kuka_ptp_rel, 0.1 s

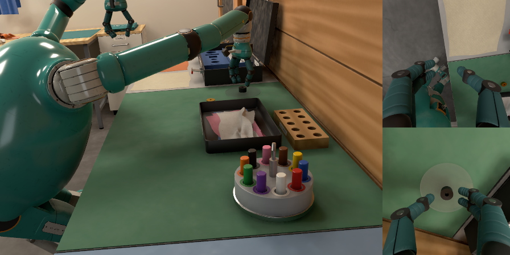R joints 127 33 -67 23 84 -100 -67, 711 -163 50, -1 1 -100, 8 100 1, 46, tips 0 -32 146, 12 31 147, -12 31 147. L joints 145 85 -70 108 -58 113 17, 426 245 232, 1 0 -100, 71 -71 0, 42, tips 0 30 146, 12 -29 147, -12 -29 146. Torso joints 295. Base. Camera -164 -1115 433, 51 76 -40, 81 -58 -7

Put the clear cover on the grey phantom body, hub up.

R: PTP_REL {A1 0.09, A2 -0.56, A3 -0.08, A4 -1.26, A5 -0.12, A6 0.22, A7 -0.70}
R: GRIP(42.6)
R: SET_thumb({thumb_x 0.0, thumb_y 2.6, thumb_z -0.5})
R: SET_index({index_x 0.0, index_y -2.6, index_z -0.4})
R: SET_middle({middle_x 0.0, middle_y -2.3, middle_z -0.8})
L: GRIP(42.0)
